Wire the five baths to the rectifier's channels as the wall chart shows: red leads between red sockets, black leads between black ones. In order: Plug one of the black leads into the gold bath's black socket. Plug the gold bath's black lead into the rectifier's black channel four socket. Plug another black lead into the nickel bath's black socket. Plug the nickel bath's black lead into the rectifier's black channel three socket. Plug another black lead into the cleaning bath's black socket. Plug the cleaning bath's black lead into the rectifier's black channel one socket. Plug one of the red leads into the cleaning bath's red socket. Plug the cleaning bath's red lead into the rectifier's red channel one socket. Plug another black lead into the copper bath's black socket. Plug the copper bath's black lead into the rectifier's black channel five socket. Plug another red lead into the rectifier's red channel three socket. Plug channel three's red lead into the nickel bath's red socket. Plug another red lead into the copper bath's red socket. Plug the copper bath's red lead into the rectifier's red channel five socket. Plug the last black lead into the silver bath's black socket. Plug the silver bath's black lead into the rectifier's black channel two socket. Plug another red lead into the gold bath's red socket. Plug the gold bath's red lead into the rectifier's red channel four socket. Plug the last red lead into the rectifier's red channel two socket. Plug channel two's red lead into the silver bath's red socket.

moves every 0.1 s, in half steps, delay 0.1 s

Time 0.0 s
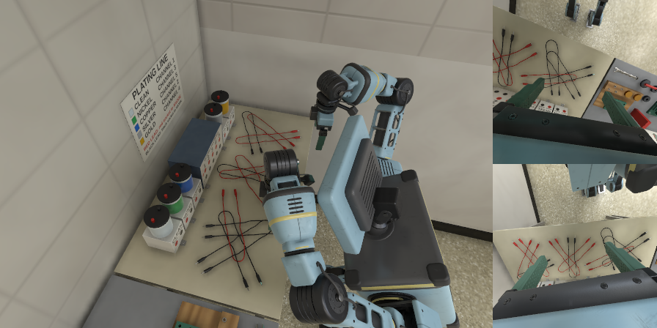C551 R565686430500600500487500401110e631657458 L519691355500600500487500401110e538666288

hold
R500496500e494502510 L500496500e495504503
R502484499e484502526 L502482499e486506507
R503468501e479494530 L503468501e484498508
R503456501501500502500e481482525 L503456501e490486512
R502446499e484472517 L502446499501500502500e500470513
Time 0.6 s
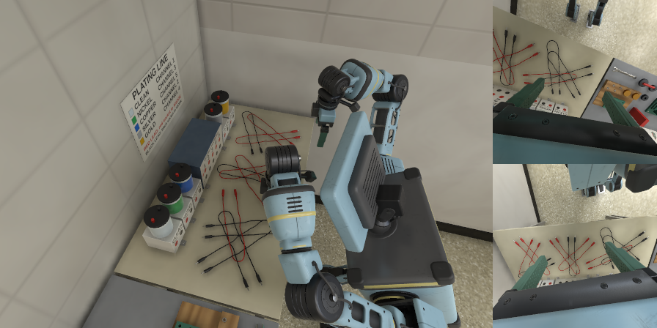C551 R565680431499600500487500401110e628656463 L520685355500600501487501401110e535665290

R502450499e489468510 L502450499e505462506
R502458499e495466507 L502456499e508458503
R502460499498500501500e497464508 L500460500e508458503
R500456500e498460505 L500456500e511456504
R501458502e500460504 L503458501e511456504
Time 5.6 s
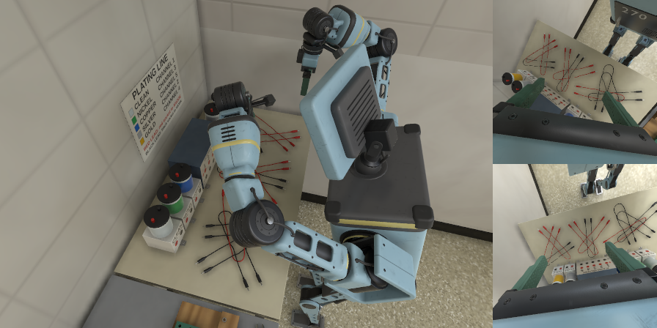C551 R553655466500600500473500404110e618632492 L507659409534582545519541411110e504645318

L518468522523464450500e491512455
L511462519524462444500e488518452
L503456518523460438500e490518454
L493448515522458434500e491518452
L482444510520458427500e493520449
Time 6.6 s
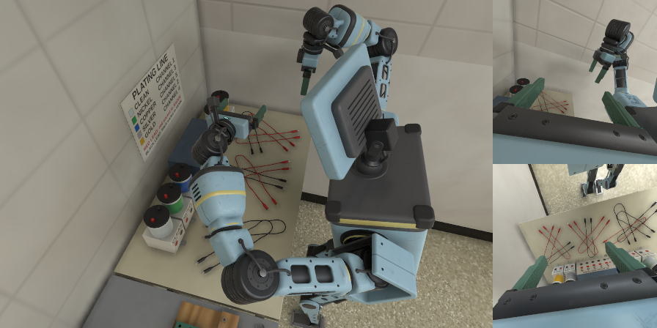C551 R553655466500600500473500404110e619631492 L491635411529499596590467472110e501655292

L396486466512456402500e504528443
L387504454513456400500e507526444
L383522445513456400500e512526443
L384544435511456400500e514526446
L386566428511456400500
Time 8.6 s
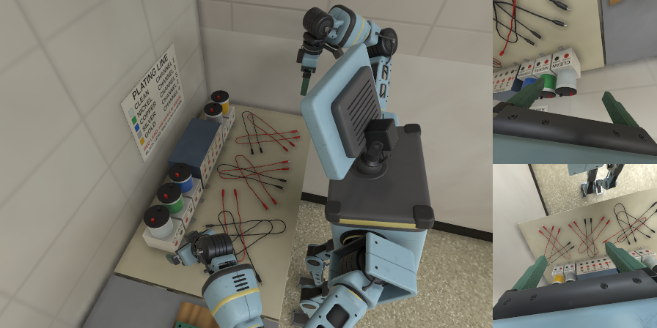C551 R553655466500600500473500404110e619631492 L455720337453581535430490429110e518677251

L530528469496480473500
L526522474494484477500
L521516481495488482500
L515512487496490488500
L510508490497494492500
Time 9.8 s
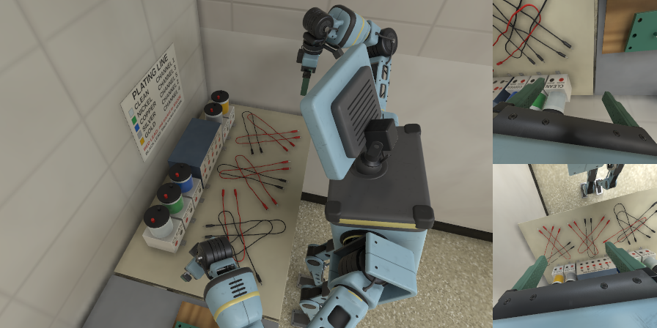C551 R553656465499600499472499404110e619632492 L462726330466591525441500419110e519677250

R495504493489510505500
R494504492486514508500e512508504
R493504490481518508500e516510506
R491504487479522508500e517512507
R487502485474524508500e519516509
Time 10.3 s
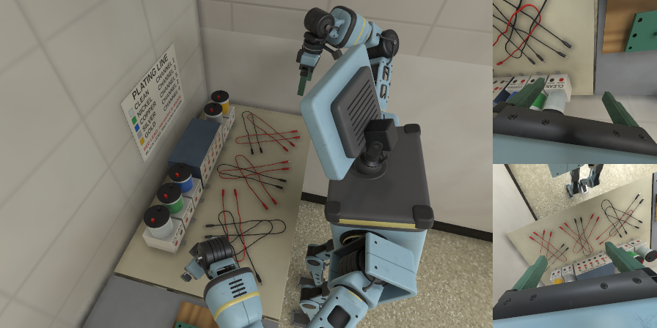C551 R551657463492599485458483411110e622634494 L462726330466591525441500419110e519677250

R484502484468528510500e521520512
R482498481464532511500e523524516
R482492478460536509500e525526514
R480490478454538508500e523530516
R476482480449540507500e524534517
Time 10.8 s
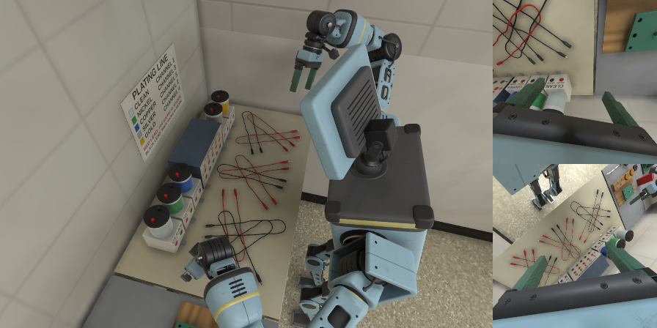C551 R546655457472584454435448444110e628641498 L462726330466591525441500419110e519678250

R473474482443542503500e524534517
R472470485438542499500e520538518 L500500500
R470462489432544496500e521544520
R468456496424544492500e519548521
R466448504419542488500e517548520
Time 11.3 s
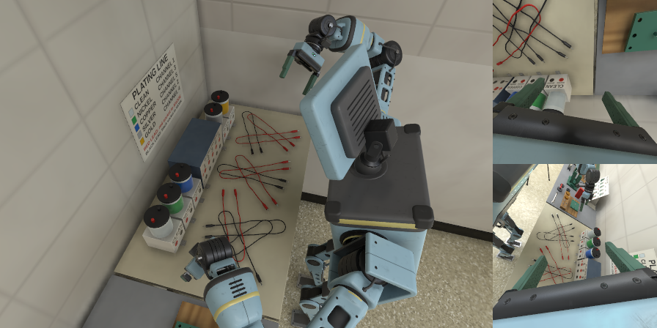C551 R537645454450547427423437513110e634651502 L462726330466591525441500419110e519677250

R466446514415538484500e511550519
R463446524409536478500e507552520
R461446535402532475500e502556520
R462448546400528472500e499556520
R458460556397522467500
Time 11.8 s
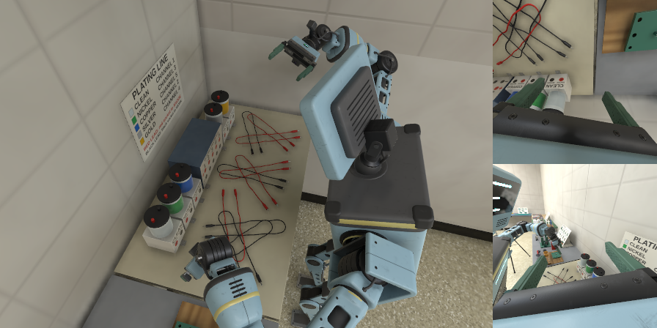C551 R528632462432498426427488567110e635665508 L462726330466591525441500419110e519677250

R454470564393516465500
R449486567390512462500e484558519
R445502568388508459500e480554517
R441518566387504457500e471552515
R436538562389500453500e465552517
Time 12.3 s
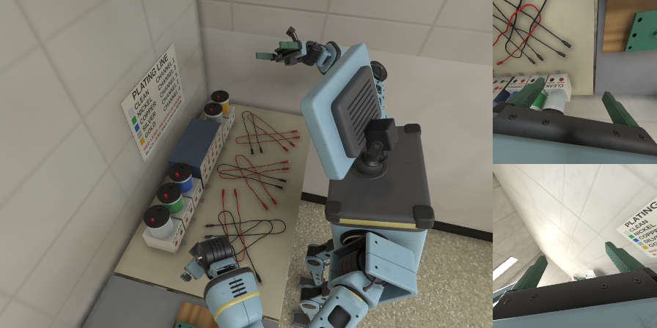C551 R514630479418464457447575538110e630679512 L462726330466591525441500419110e519677250

R432556550391498452500
R432572535391498452500
R431594519393496448500e454538510
R435604501399496446500e451530507
R441614485405500444500e450524506
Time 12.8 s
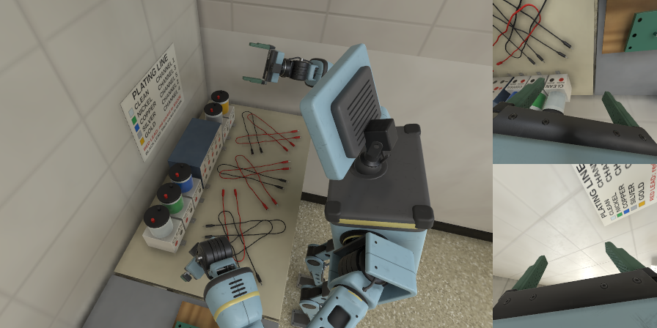C551 R496651487403479486489584447110e619690515 L462726330466591525441500419110e519677250

R449628469412502440500e445516502
R460632457420504438500e444512500
R471630452435506438500e450504501
R484620453450508442500e450496498
R499604460463508448500e459492497
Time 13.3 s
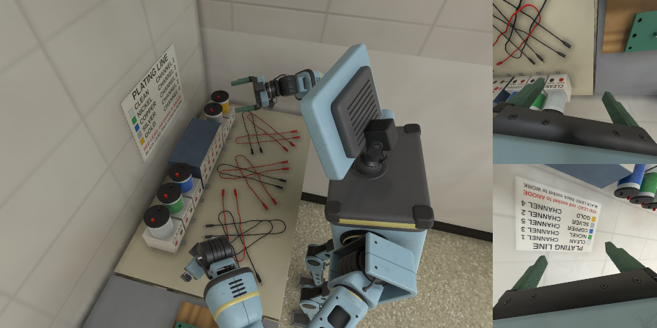C551 R486685476404527490517529406110e605693515 L462726330466591525441500419110e519677250

R507592468476508451500e467486498
R510580479483508455500e469482497
R512570486490506461500e476480497
R517562493495504465500e483478497
R520556498496504466500e486478498
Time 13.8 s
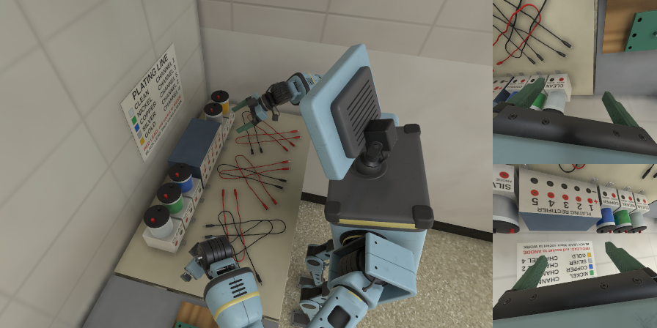C551 R489707470421560490518507402110e598688515 L462726330466591525441500419110e519677250

R520548501498506470500e486480498
R519542503499506471500e486480498
R521538505501506473500e489480498
R523536506500504476500e491484497
R525528507500504478500e496484498
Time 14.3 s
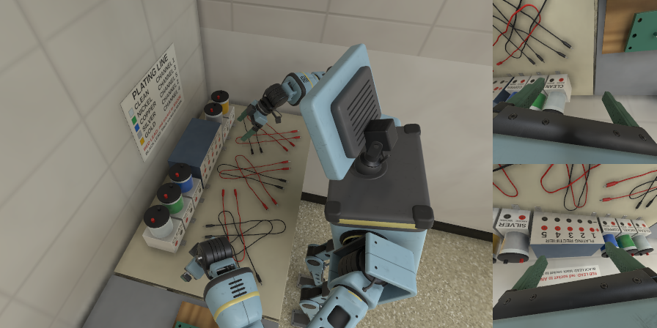C551 R496719471440580493513501401110e595683514 L462726330466591525441500419110e519677250

R523526508501506480500e496482498
R520522508502506482500e493484497
R519518509500504483500e496486498
R517516507501504484500e496486498
R515510507501504487500e496486498
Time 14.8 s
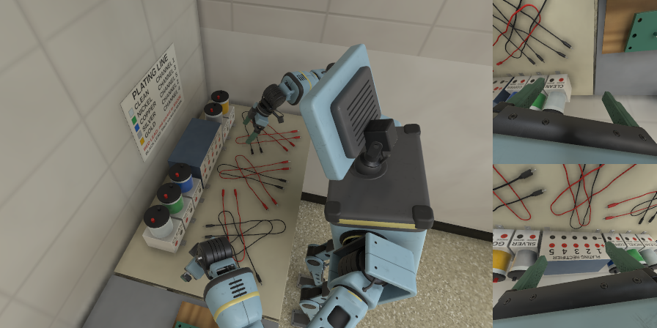C551 R501724474452588496509500400110e594679514 L462726330466591525441500419110e519677250

R513510505500502490500e499490498
R511508505500502493500e499494498
R507504503501502494500
hold
hold
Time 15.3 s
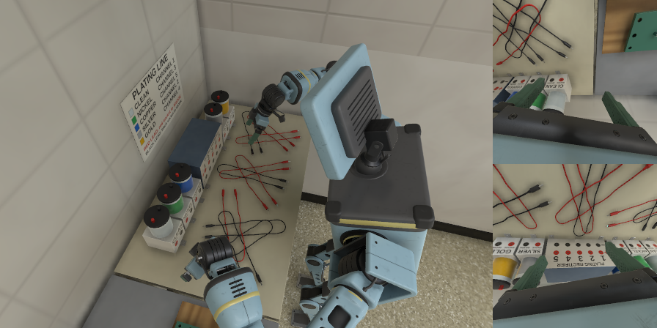C551 R503726474458591497507500400110e594677513 L462726330466591525441500419110e519677250

hold
E507507
E528527
E555553
E573569
E568565
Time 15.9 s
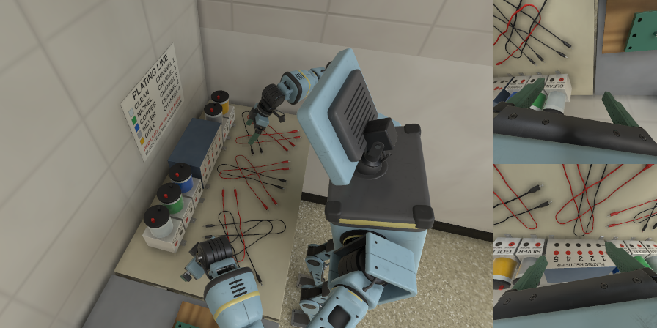C551 R503726474458591497507500400110e594677513 L462726330466591525441500419110e519677250

E545542
hold
hold
hold
hold
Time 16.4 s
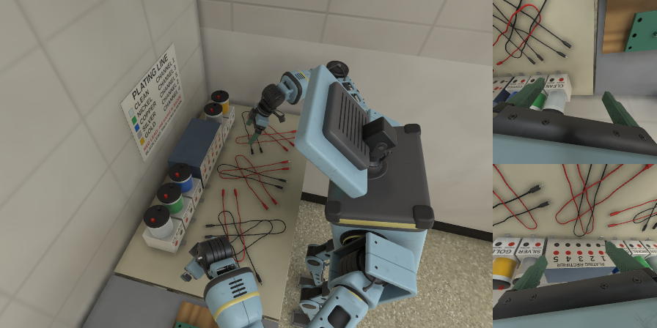C551 R503726474458591497507500400110e594677513 L462726330466591525441500419110e519677250

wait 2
R508516514500488500460
R516534529500476500460
R518540534500462500460
R517536531500448500460
R516534529498442501460
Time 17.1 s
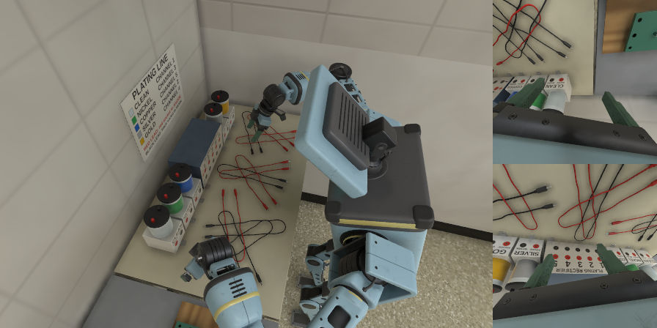C551 R506732480460591488529500404066e601682515 L462726330466591525441500419110e519677250

R514536529498442501467
R514538529500442500500
R517540531501442502500
R517542531501440502500e487506499
R517542531500440500500
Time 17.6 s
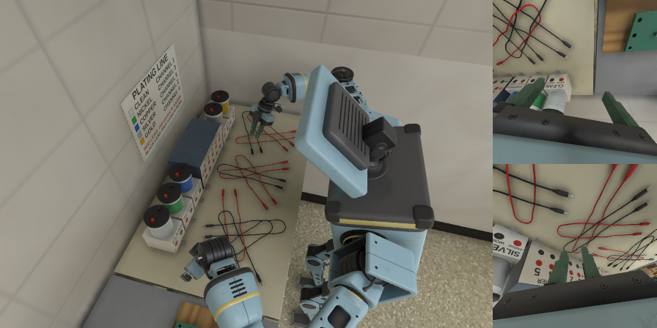C551 R510743488471590468574500433026e602686515 L462726330466591525441500419110e519677250

R514542529500442500500
R516544527500442500500
R516542527501442502500
R515542525501442502500
R515544523502442501500
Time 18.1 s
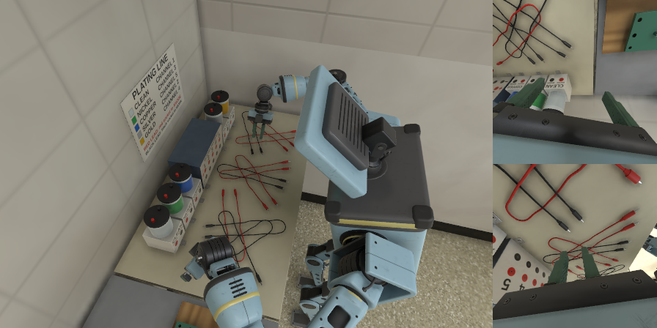C551 R515755497494590457599500486026e594690514 L462726330466591525441500419110e519677250

R515546523502442499500e457510489
R516552518500456500500e466512491
R516556514500472500500e479516493
R512542507500486500500
R502518501
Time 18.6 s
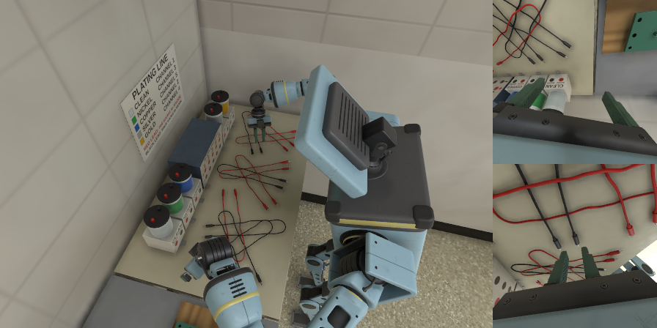C551 R519768501509590458598500520026e586693512 L462726330466591525441500419110e519677250

R499504498
hold
hold
hold
R502516491
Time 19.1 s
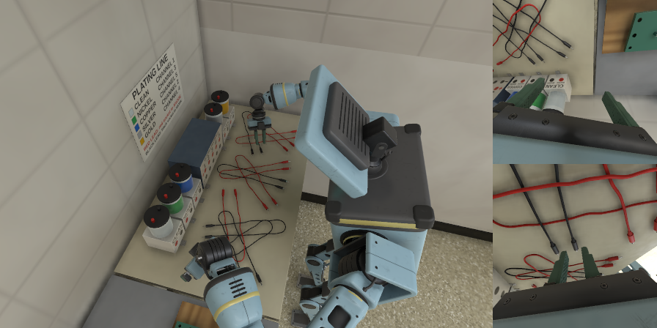C551 R519769501509590458598500521026e586694512 L462726330466591525441500419110e519677250

R503532482502498499500
R505542480
R505540480
R503528487
R503512495
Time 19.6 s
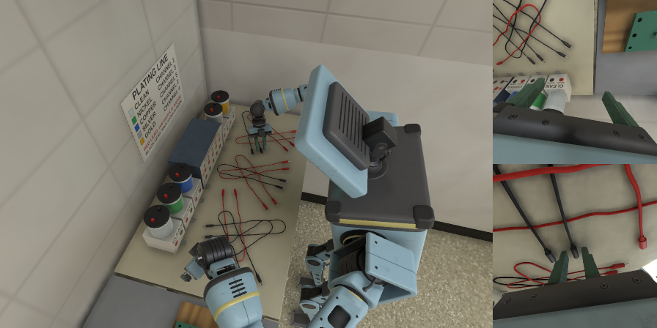C551 R520778496510591459598499522026e585697511 L462726330466591525441500419110e519677250

R500504500
hold
hold
R500504500500500500474
hold
R502504499
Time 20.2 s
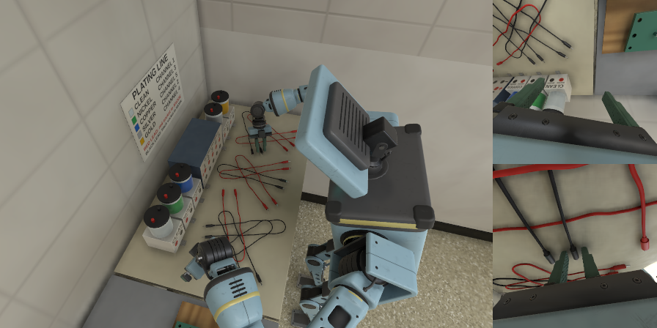C551 R520778496509591459598500522011e585697511 L462726330466591525441500419110e519677250

hold
R502498501
R500474508
R493446519500504500500
R485434535500522500500
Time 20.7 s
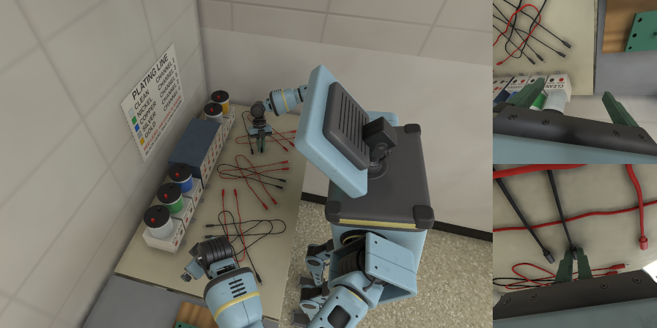C551 R520774497509591459598500521011e587695512 L462726330466591525441500419110e519677250

R481440549500540500500e519476507
R479454552498554501500e523478508
R482470547500558500500
R483476544500560500500
R481482545500560500500
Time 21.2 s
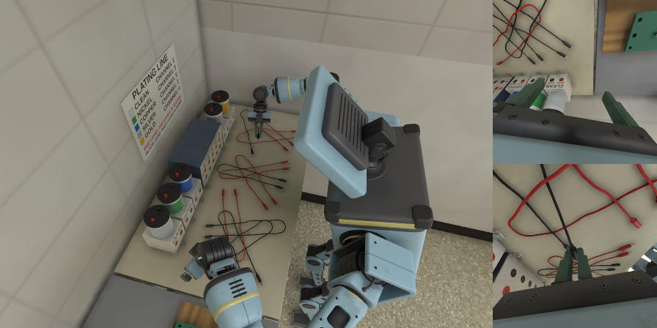C551 R515761509491591459598500479011e593691514 L462726330466591525441500419110e519678250

R481484549500560500500
R481486549500560500500
R479488552500562500500
R479492550500560500500e511490501
R479496550500560500500
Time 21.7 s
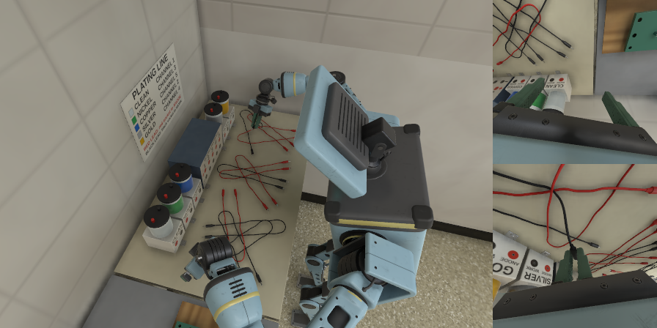C551 R510757523470590470571500429011e597690515 L462726330466591525441500419110e519678250

R479498550502560499500
R478502548502560499500
R478502548500562500500
R479508545500562500500
R481512543500560500500e487494497
